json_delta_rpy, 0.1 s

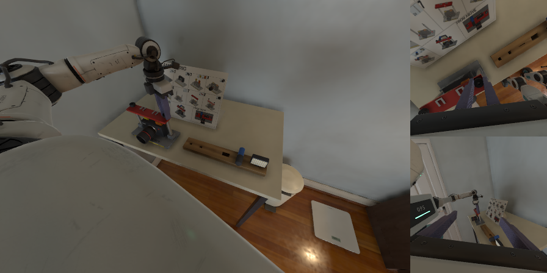R 434 -165 1195, 2 100 -7, 94 -4 -34, 128. L 409 491 968, 0 0 -100, -15 -99 0, 26. Base. Head 38 48. Camera 132 49 1363, 53 41 -74, 62 -79 0

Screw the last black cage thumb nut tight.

{"left": {"position": {"x": 0.0, "y": 0.1, "z": 0.0}, "rotation": {"roll": -0.5, "pitch": -0.1, "yaw": -12.3}, "grip": 0.00}}
